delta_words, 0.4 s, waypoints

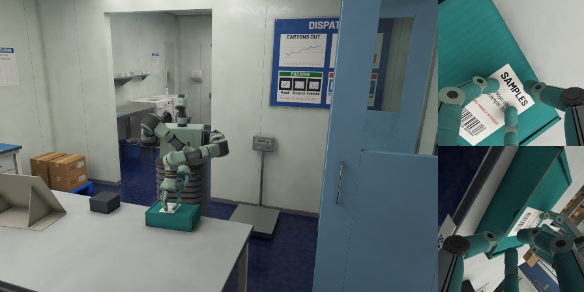R -211 700 1646, -16 67 -73, -14 -74 -65, 19, tips 0 -18 146, 15 8 146, -15 9 146. L -243 724 1488, -7 96 -25, -25 -26 -93, 36, tips 0 26 146, 24 -11 147, -22 -13 146. Base. Camera 1619, 0 26 97, 100 -1 0

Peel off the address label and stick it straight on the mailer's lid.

R right 0 open 1i500500500m500500500 L right 6 down 7 away 27 tipaway 0 open 5t500500500i499490501m498497501 B500500500
